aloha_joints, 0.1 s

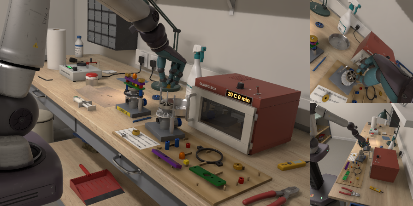R joints -9 15 4 100 -19 31 26, 574 101 188, 0 -1 -100, 100 -2 0, 5, tips 15 36 124, 23 53 125, 6 58 126, -10 42 56, -22 42 51. Torso joints 665. Base. Camera -97 -702 456, 58 75 -31, 80 -59 7
[-0.160, 0.257, 0.067, 1.738, -0.323, 0.534, 0.461, 0.05, 0.015, 0.036, 0.124, 0.023, 0.053, 0.125, 0.006, 0.058, 0.126, -0.010, 0.042, 0.056, -0.022, 0.042, 0.051, 0.665, 0.000, 0.000, 0.000]

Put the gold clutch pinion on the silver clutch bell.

[-0.193, 0.272, 0.046, 1.745, -0.375, 0.523, 0.510, 0.00, 0.015, 0.044, 0.122, 0.023, 0.051, 0.124, 0.006, 0.051, 0.123, -0.011, 0.042, 0.056, -0.022, 0.042, 0.051, 0.665, 0.000, 0.000, 0.000]
